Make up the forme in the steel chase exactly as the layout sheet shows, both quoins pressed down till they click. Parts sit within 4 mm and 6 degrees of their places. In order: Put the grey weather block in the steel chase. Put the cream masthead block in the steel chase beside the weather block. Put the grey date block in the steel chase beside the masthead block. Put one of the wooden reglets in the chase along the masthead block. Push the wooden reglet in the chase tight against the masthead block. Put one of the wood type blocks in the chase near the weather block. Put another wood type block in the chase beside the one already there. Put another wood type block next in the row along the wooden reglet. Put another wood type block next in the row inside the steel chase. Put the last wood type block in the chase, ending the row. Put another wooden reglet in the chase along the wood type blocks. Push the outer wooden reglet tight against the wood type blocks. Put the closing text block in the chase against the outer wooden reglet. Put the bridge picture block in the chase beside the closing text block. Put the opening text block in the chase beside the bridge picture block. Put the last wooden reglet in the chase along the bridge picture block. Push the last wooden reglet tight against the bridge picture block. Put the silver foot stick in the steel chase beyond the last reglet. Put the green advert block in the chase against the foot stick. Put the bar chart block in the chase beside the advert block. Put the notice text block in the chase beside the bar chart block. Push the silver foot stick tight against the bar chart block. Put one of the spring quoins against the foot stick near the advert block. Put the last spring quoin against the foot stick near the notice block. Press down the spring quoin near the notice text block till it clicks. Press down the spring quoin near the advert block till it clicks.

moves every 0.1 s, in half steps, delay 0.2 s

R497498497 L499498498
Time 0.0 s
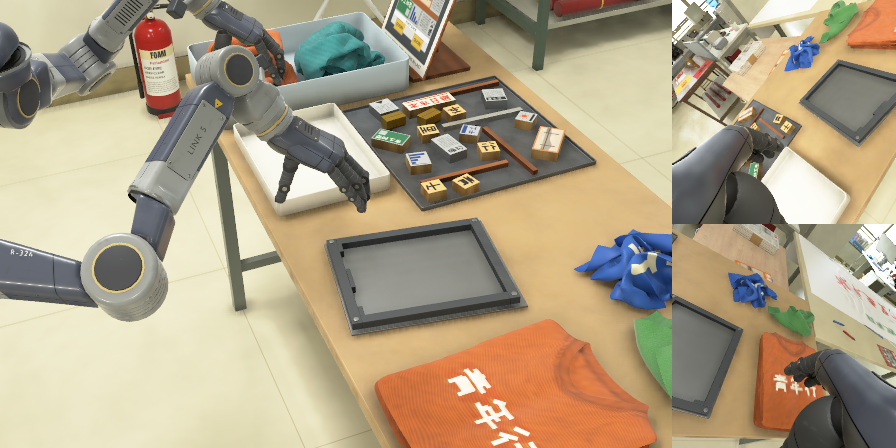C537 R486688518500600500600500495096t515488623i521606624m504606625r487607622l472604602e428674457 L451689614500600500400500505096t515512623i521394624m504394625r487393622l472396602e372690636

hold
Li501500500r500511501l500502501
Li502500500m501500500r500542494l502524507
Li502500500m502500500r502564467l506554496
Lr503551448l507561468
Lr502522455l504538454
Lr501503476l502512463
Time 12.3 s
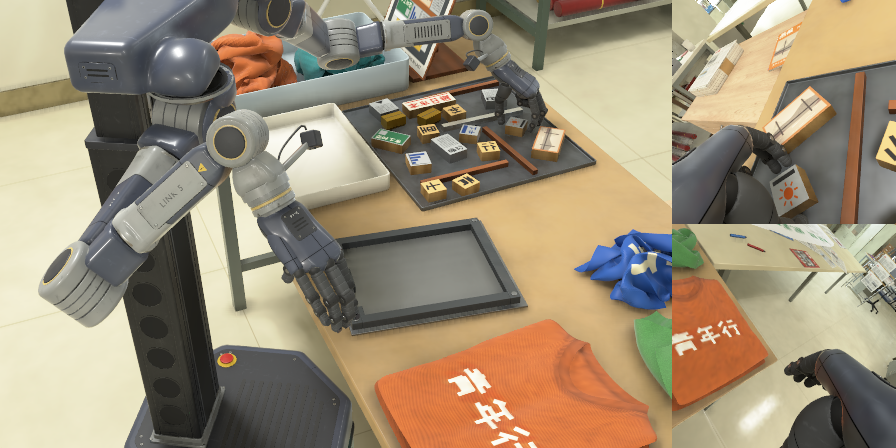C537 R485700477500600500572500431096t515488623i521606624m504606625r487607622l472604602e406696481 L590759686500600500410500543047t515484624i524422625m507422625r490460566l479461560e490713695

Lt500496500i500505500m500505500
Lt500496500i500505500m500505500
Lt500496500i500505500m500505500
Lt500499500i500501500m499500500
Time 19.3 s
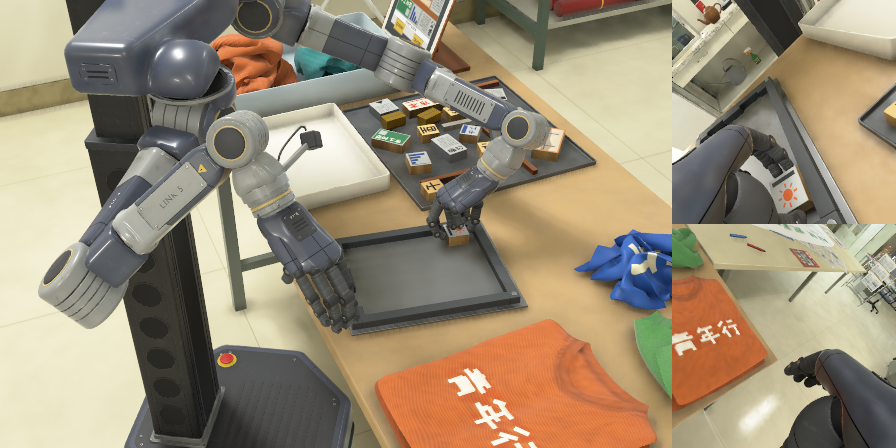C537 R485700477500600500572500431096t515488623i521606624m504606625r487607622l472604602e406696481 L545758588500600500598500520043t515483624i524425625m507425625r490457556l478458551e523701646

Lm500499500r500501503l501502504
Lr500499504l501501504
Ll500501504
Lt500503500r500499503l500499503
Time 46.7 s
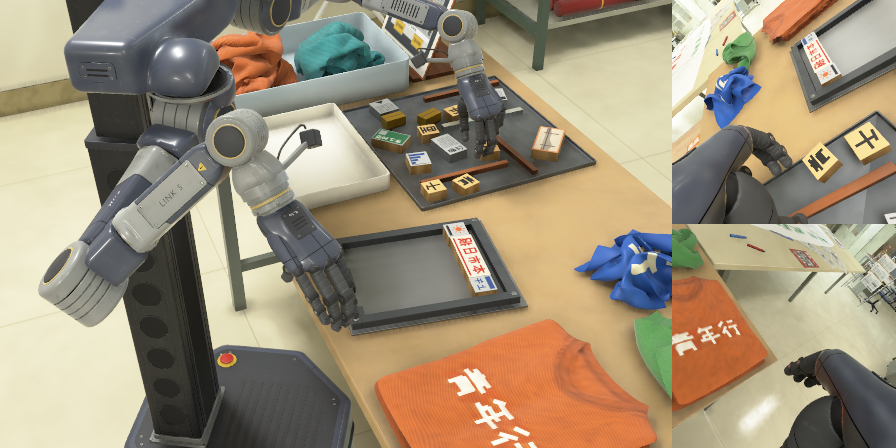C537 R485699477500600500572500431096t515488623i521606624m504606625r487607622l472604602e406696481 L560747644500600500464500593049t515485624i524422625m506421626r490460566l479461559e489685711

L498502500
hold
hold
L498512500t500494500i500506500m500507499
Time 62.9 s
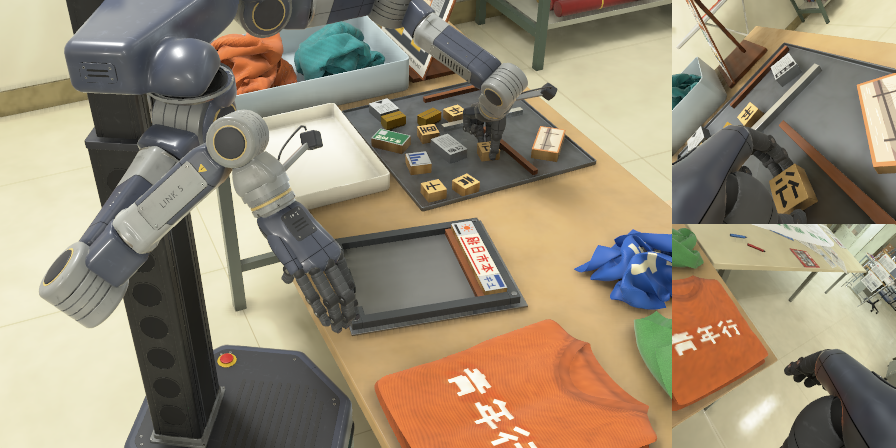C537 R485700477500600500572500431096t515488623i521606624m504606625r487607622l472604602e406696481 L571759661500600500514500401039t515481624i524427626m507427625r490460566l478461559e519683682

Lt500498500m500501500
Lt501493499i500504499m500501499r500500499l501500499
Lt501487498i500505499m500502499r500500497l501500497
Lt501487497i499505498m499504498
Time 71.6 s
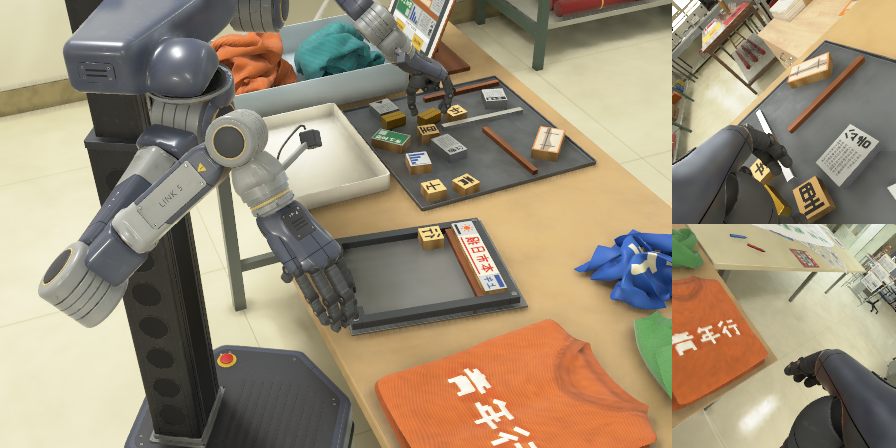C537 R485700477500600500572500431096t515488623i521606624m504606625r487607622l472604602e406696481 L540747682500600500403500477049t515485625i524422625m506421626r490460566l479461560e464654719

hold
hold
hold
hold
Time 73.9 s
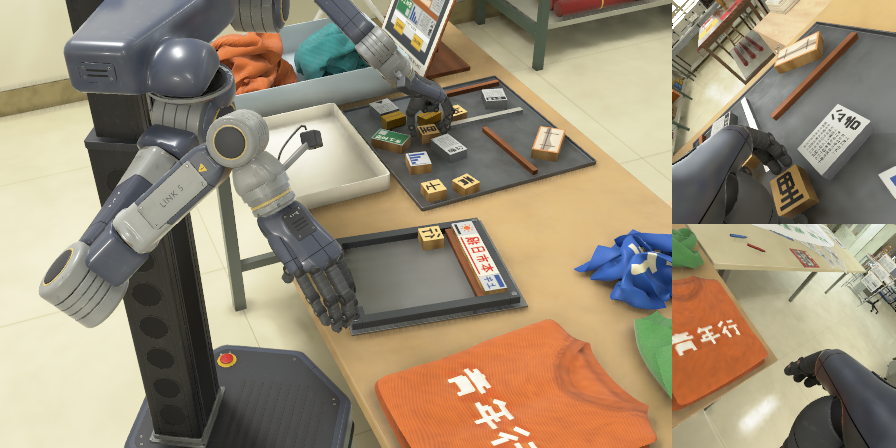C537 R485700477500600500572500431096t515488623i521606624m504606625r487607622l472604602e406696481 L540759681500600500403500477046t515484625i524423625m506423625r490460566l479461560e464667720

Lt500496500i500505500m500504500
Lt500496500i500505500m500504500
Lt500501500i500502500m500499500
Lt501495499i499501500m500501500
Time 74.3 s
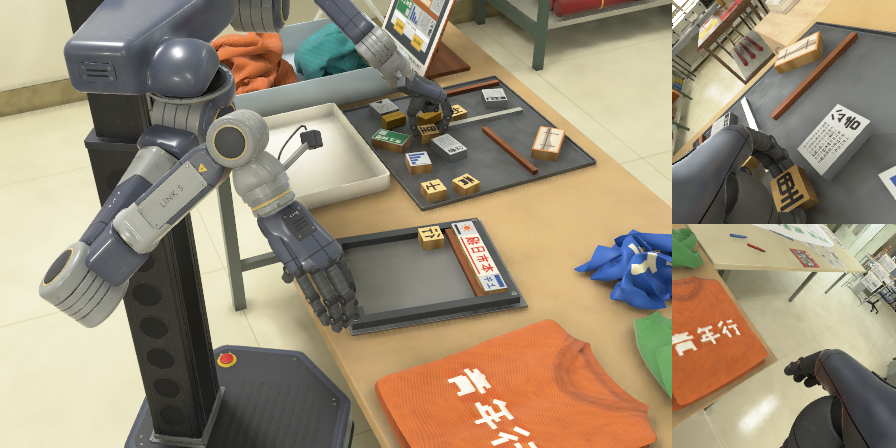C537 R485700477500600500572500431096t515488623i521606624m504606625r487607622l472604602e406696481 L540759681500600500403500477038t515480625i524428625m506428625r490460566l479461560e464667720

Lt501490498i499503499m500503499r500499498l500500498
Lt501486498i499505499m500506499r500500497
Lt501489498l501500497
Lt501489498i499507499r500500497
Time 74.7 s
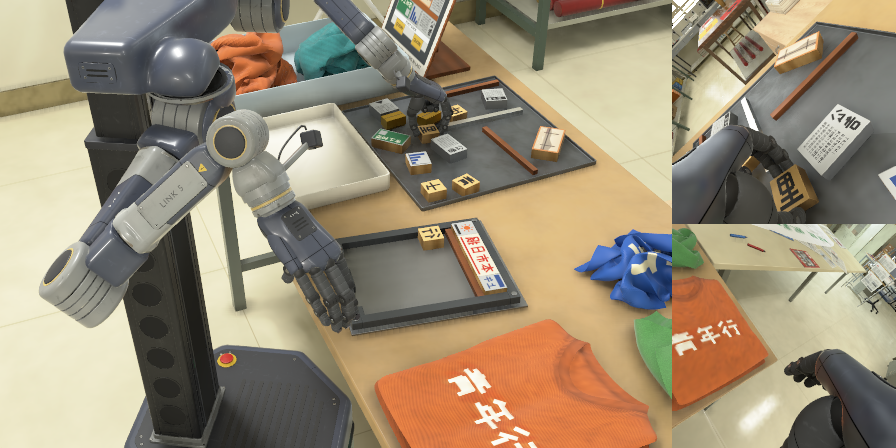C537 R485700477500600500572500431096t515488623i521606624m504606625r487607622l472604602e406696481 L540759681500600500403500477036t515479624i524428625m506427625r490460564l479461558e464667720

Lm500506498r500500497l501499497
Lt500489498
Lr500500497l500500498
L498496500i500506499l500500498
L498482500e504476499
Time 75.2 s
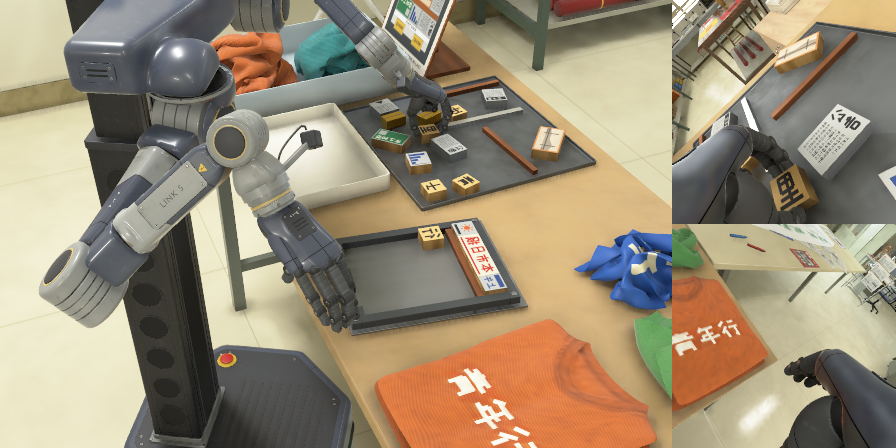C537 R485700477500600500572500431096t515488623i521606624m504606625r487607622l472604602e406696481 L540759681500600500403500477036t515479624i523428625m506428625r490460560l479460555e464667720

L499464498r500499498l500499498
L503436486
L507418469498502500500e518428486
L517436436r499499499l500499499e549454483
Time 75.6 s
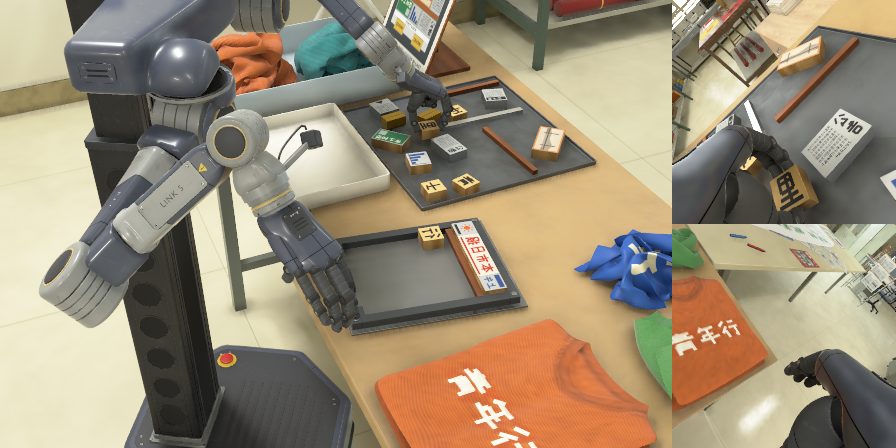C537 R485700477500600500572500431096t515488623i521606624m504606625r487607622l472604602e406696481 L540754681500600500403500476036t515479624i524428625m506428625r491460558l479460552e465659720

L525466403e585500481
L529486388e607530472
L528496385r500499499l500499499e614538462
L524500384500502500500e615536447
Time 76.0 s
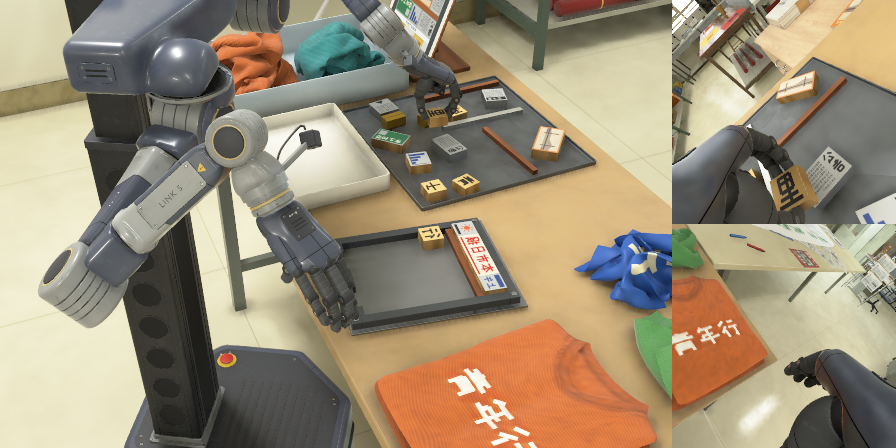C537 R485700477500600500572500431096t515488623i521606624m504606625r487607622l472604602e406696481 L545742664500600500403500477036t515479624i524428625m506428625r490459557l478459551e482656715

L518500383e613534432
L512498382e605534422
L506498380500502500500e594536416
L497498382e586532407
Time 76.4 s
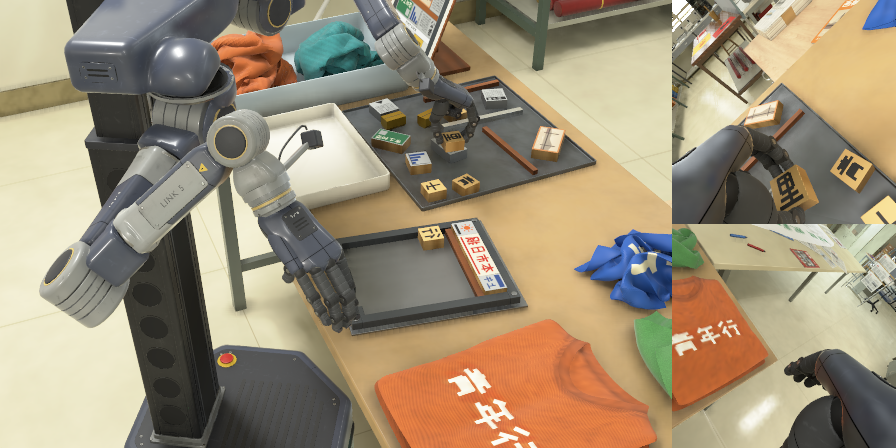C537 R486700477500600500572500431096t515488623i521606624m504606625r487607622l472604602e406696481 L550742638500600500402500478036t515479624i524428625m506428625r490458556l478458551e506663701

L491498383e576524397
L479498384500502498500e565522390
L468500385e553526391
L461498388498502500500e540524386
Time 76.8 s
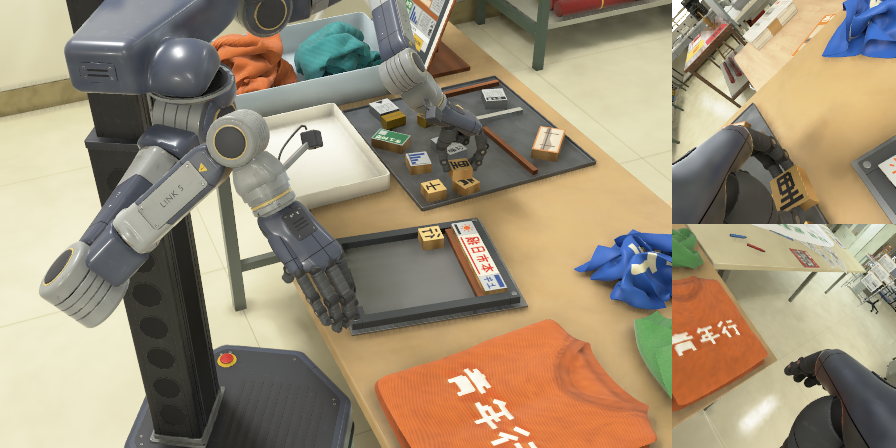C537 R485700477500600500572500431096t515488623i521606624m504606625r487607622l472604602e406696481 L549742611500600500402500479036t515479624i524428625m506428625r490458556l478458551e523669678

L454500390e529520386
L454504399500502500500e519518387
L460510410e508522399
L476518445e500522438
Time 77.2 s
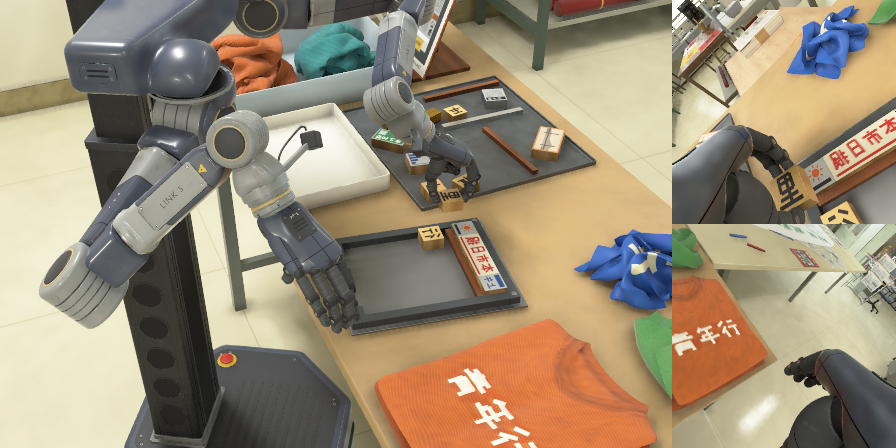C537 R485700477500600500572500431096t515488623i521606624m504606625r487607622l472604602e406696481 L540742586500600500402500480036t515479624i524428625m506428625r490458556l478458551e530674652

L490526481e498518475
L498518500
hold
hold
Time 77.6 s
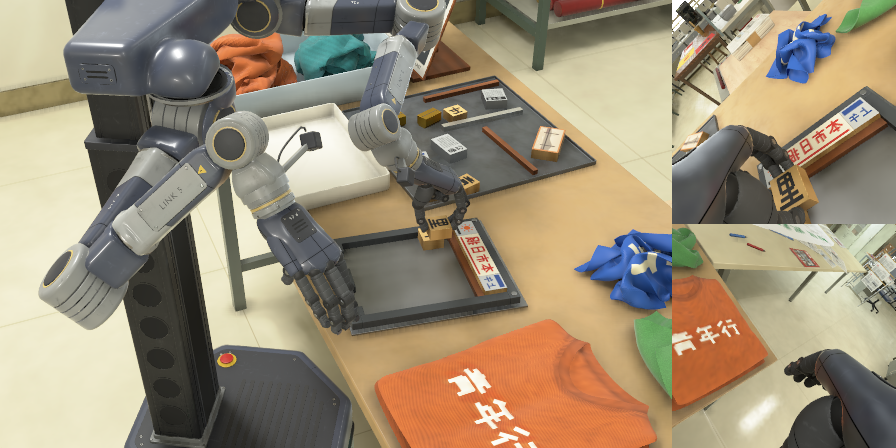C537 R485700476500600500572500431096t515488623i521606624m504606625r487607622l472604602e406696481 L536747576500600500402500480036t515479624i524428625m506428625r490458556l478458551e530678644

hold
L499512498
L499526496500498500500
L501532496
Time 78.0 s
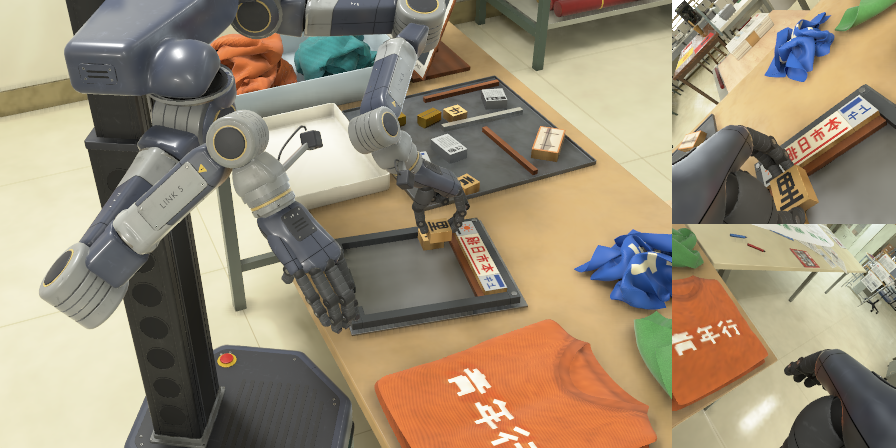C537 R485700476500600500572500431096t515488623i521606624m504606625r487607622l472604602e406696481 L536747576500600500402500481036t515479624i524428625m506428625r490458556l478458551e530679643

L500534500
L499534504e497514495
L497528505e498510500
L496516507e498508501
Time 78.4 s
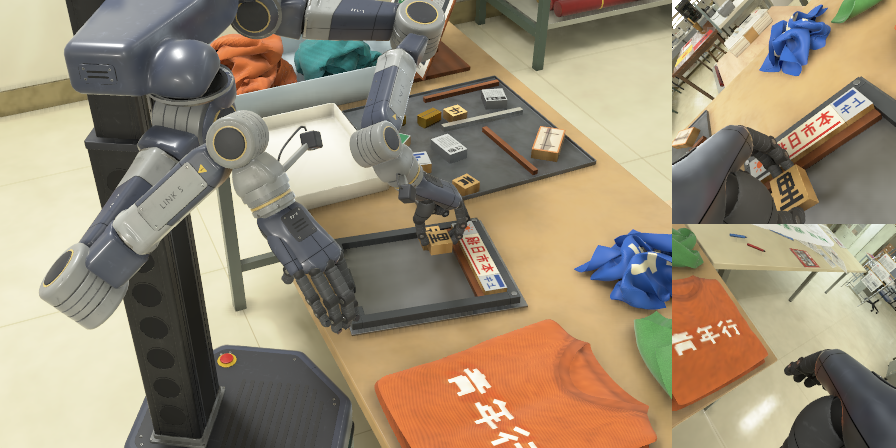C537 R485700476500600500572500431096t515488623i521606624m504606625r487607622l472604602e406696481 L536755575500600500402500480036t515479624i524428625m506428625r490458556l478458551e529683642

L498506508e499502504
hold
hold
hold
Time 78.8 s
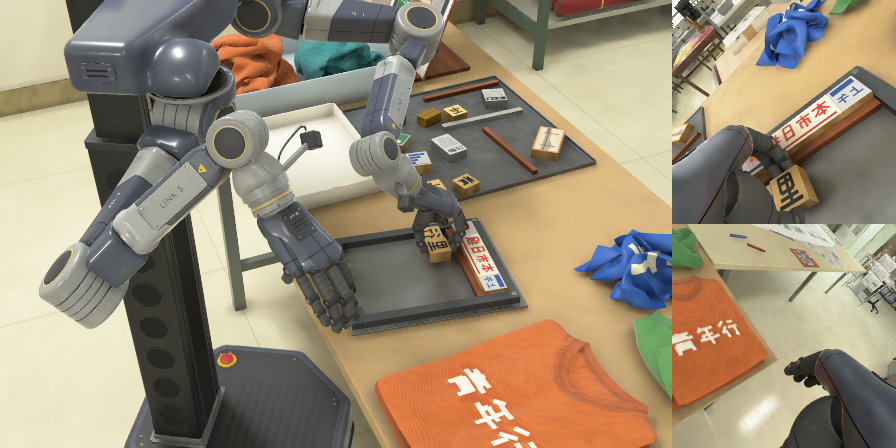C537 R485700477500600500572500431096t515488623i521606624m504606625r487607622l472604602e406696481 L536758576500600500402500480036t515479624i524428625m506428625r490458556l478458551e529684642

hold
hold
L497498503
Lt502488498r500499500
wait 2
Lt500494499i500503499m500503499
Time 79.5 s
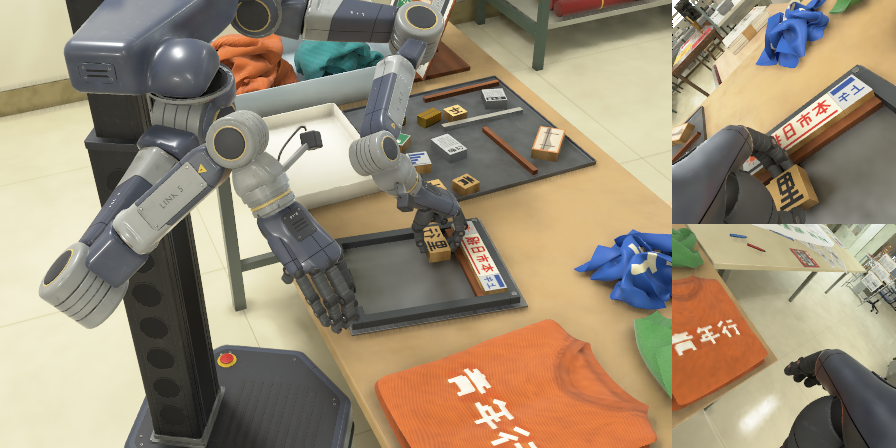C537 R485700477500600500572500431096t515488623i521606624m504606625r487607622l472604602e406696481 L536758576500600500402500480036t515479625i524428625m506428625r490457556l478458551e529684642

Lt499500500i500501500m500500501r500501500
Lt499501500i500498500m500498500
Lt500502500i500497500m500497500
Lt500503500i500496500m500496500
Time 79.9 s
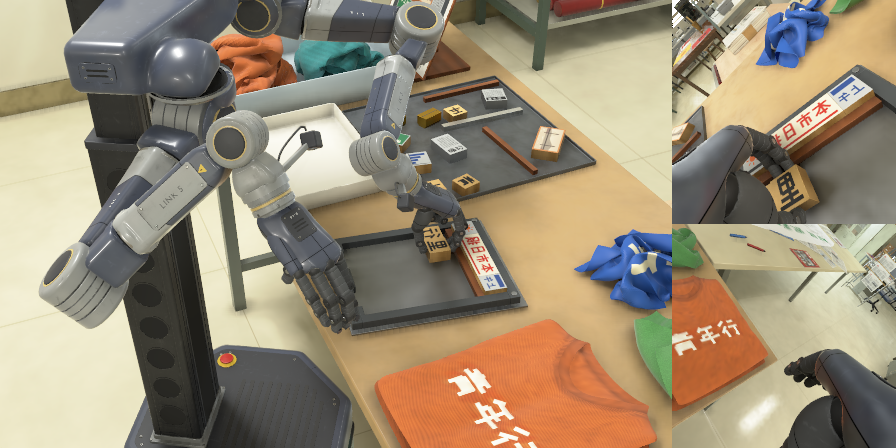C537 R485700477500600500572500431096t515488623i521606624m504606625r487607622l472604602e406696481 L536758576500600500402500480038t515480625i524427626m507427626r490458556l478458551e529684642

Lt500505500i500495500m500495500r500501502l500501501
Lt500504500r500501506l501503503
Lm500496500l500502504
Ll501502504
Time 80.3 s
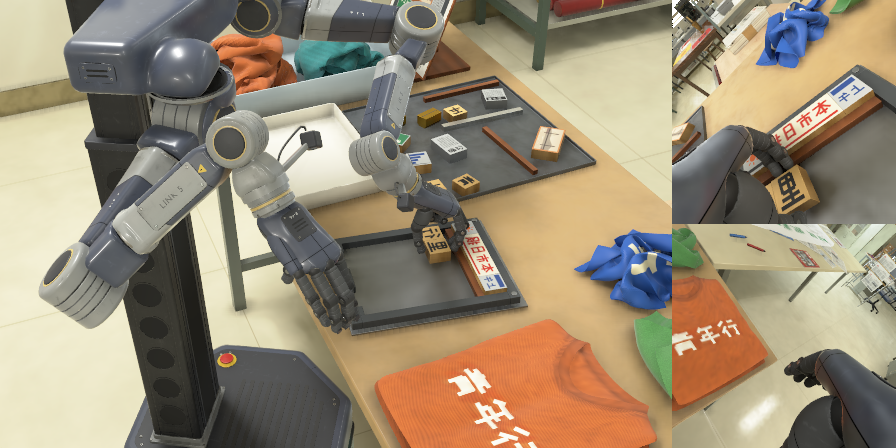C537 R485700477500600500572500431096t515488623i521606624m504606625r487607622l472604602e406696481 L536758576500600500402500480047t515484625i524422625m507423625r490459558l478459552e529684642

Lm500497500r500500502l500501505
Lm500497500r500500502
Lm500496500r500500502l500499503
L501496502r500500502l501500502
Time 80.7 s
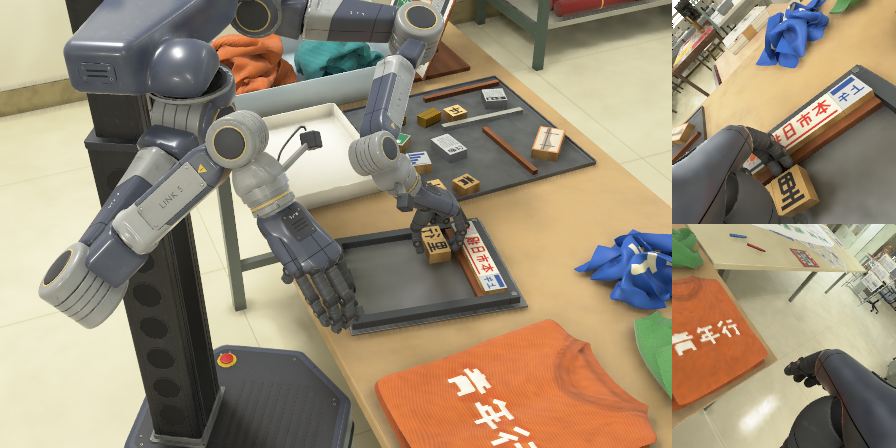C537 R485700476500600500572500431096t515488623i521606624m504606625r487607622l472604602e406696481 L536758576500600500402500480049t515485625i524422625m506422625r490459563l478461558e529684642

L501492502r500500502
L499478504m499497501
L497456503r500501501
L499440522498498500500m500502500e507466524
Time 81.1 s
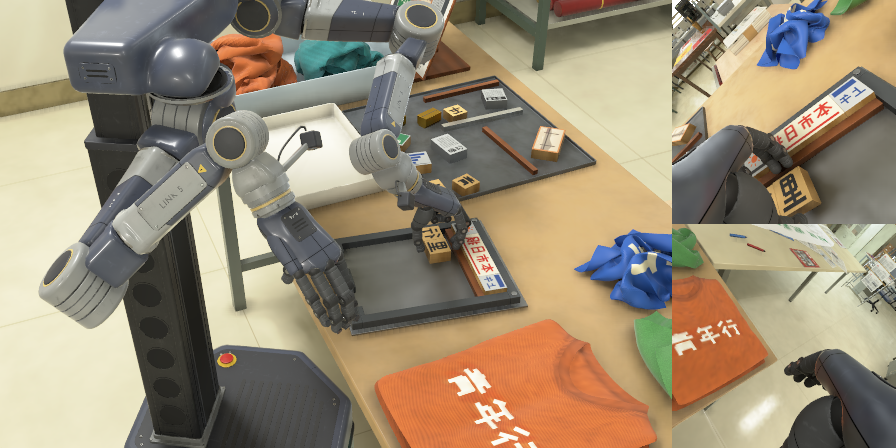C537 R485700476500600500572500431096t515488623i521606624m504606625r487607622l472604602e406696481 L536756576500600500402500480050t515485625i524421625m506418625r490459565l479461560e529683643

L501432556500496500500m501503500
L501444589500494500500
L504472614500492500500m500502500e486476608
L503494624500490500500e475480613
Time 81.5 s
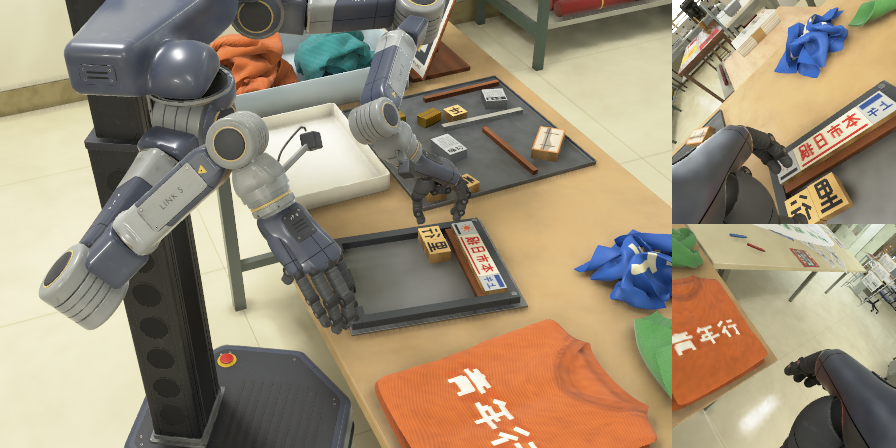C537 R485700476500600500572500431096t515488623i521606624m504606625r487607622l472604602e406696481 L536742587500600500403500477049t515485625i524421625m507421626r490460566l479461560e530675655

L503500626500490500500e462480616
L502504622500490500500e452476616
L503510616500492500500e441476607
L502520587502494500500
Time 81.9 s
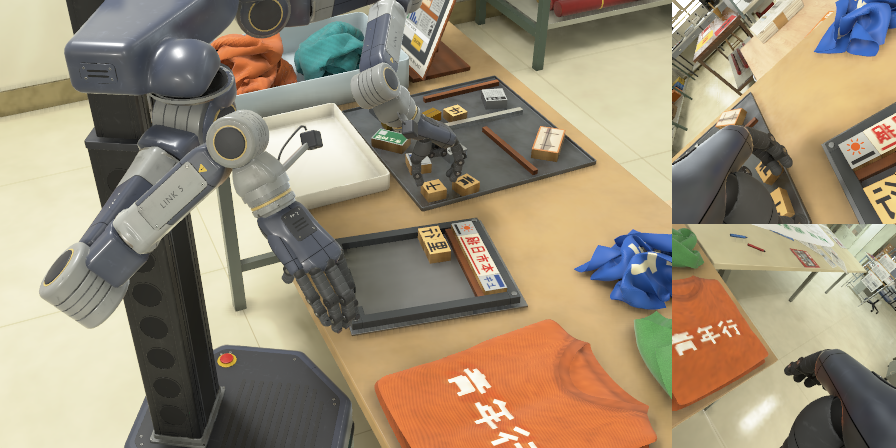C537 R485700477500600500572500431096t515488623i521606624m504606625r487607622l472604602e406696481 L538742614501600499405500470049t515485625i524421625m506422625r490460566l479461560e522670681

L500528543
L500526510
L500514500
hold
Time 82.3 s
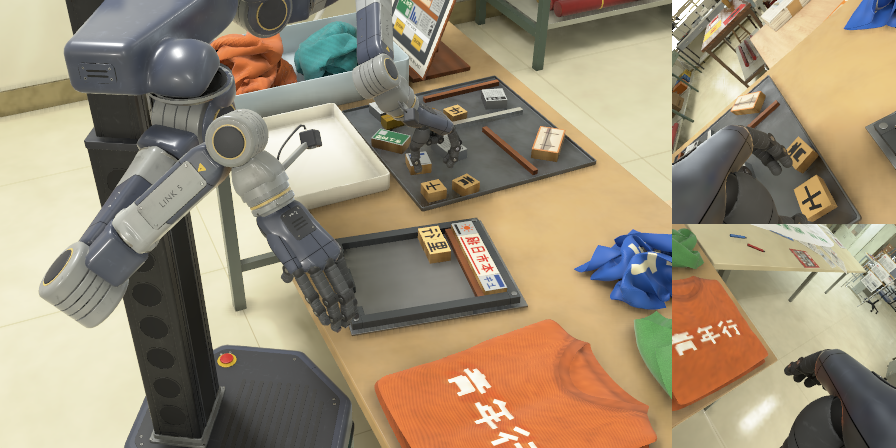C537 R485700477500600500572500431096t515488623i521606624m504606625r487607622l472604602e406696481 L538747626500600500406500467049t515485625i524421625m506422625r490460566l479461560e515671691

hold
hold
L500512502t500499500i500501500
L500528502500498500500
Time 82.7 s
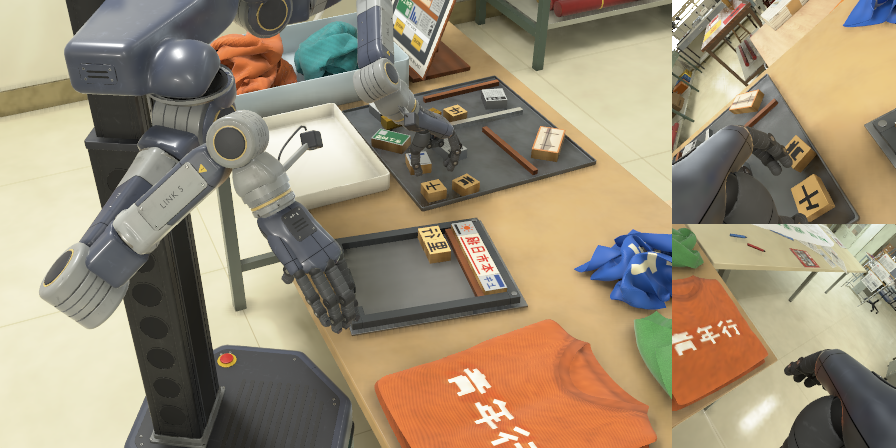C537 R485700477500600500572500431096t515488623i521606624m504606625r487607622l472604602e406696481 L538748626500600500406500467049t515485625i524421625m506422625r490460566l479461560e515671691

L498538501
L498542501e504520491
L498536501
L498524500
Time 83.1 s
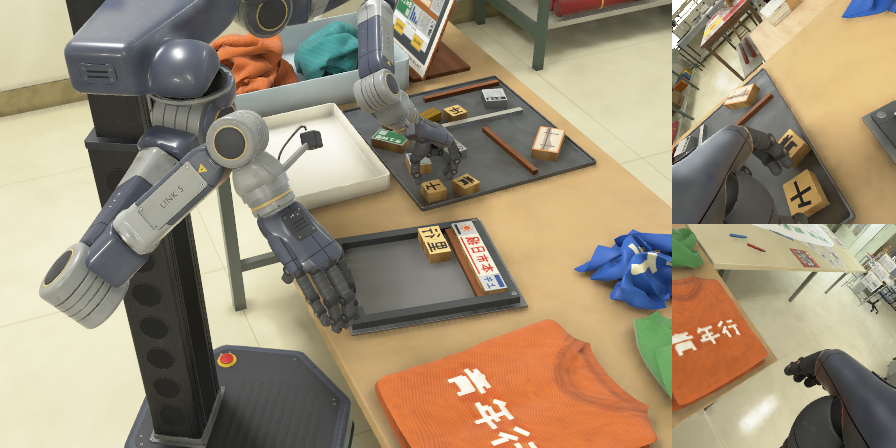C537 R485700477500600500572500431096t515488623i521606624m504606625r487607622l472604602e406696481 L538756626500600500406500466048t515485625i524422626m506422625r490460566l479461560e516676690

hold
L498502501
hold
hold
